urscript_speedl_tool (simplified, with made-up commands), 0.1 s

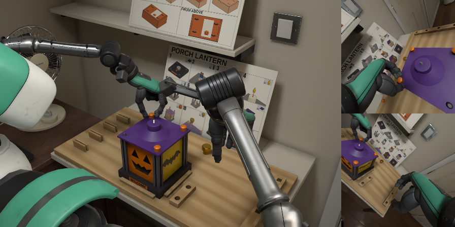R 108 439 581, 0 100 0, 42 0 91, 40, tips 15 19 124, 24 74 126, 7 74 125, -10 40 66, -21 39 60. L -61 535 891, 0 100 0, -97 0 -22, 20, tips 15 -29 125, 24 -64 125, 6 -65 126, -10 -41 63, -21 -40 57. Base. Camera 1556, 0 52 86, 100 0 0

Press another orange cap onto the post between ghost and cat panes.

right: speedl(in_tool([0.000, 0.000, 0.000, 0.00, 0.00, 0.00]), a=5)
right: rq_move(149)
right: set_thumb([0.000, 0.000, 0.000])
right: set_index([0.000, 0.000, 0.000])
right: set_middle([0.000, 0.000, 0.000])
right: set_ring([0.000, 0.000, 0.000])
right: set_little([0.000, 0.000, 0.000])
left: speedl(in_tool([0.000, 0.000, 0.000, 0.00, 0.00, 0.00]), a=5)
left: rq_move(201)
left: set_thumb([0.000, 0.000, 0.000])
left: set_index([0.000, 0.000, 0.000])
left: set_middle([0.000, 0.000, 0.000])
left: set_ring([0.000, 0.000, 0.000])
left: set_little([0.000, 0.000, 0.000])
set_base([0.000, 0.000, 0.00])
